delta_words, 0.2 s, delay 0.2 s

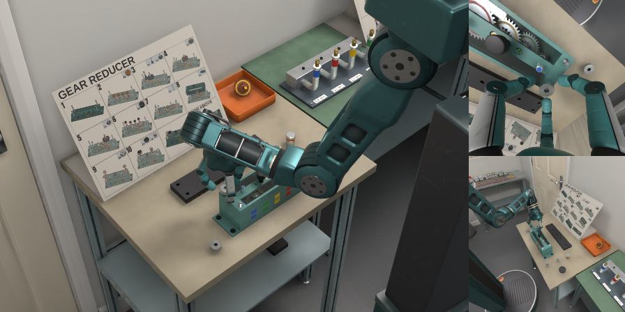R -35 1147 1043, -1 100 0, -72 -1 -69, 45, tips 0 -31 152, 26 15 152, -27 16 152. Base. Camera 1243, -1 71 71, 100 1 0

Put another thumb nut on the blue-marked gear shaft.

R left 1 up 13 near 5 ccw 4 close 7t500504500i496498500m504498500 B500500500
